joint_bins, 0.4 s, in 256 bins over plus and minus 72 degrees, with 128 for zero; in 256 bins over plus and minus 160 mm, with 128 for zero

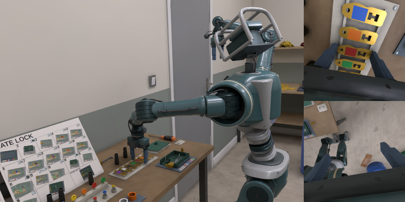R joints 7 139 21 90 -37 109 -163, 311 -358 504, 0 0 -100, 0 -100 0, 110. L joints 88 34 -112 81 92 -67 -43, 524 201 19, 1 0 -100, -100 -1 -1, 73. Torso joints 438. Base. Camera -287 1182 595, 57 -79 -21, -82 -58 -5

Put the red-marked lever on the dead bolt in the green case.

128 128 128 128 128 128 128 255 137 132 129 138 131 121 123 160 129 128 128 128
